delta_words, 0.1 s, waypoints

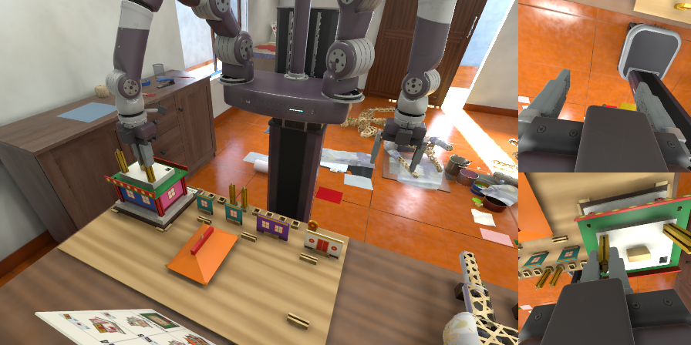R -332 417 646, 0 100 0, -91 0 42, 15. L 387 401 623, 0 100 -1, -91 1 41, 94. Base. Camera 1384, 1 58 82, 100 -1 0

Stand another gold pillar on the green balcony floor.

R left 1 down 6 tipaway 0 close 15 L right 0 tipaway 1 B500500500
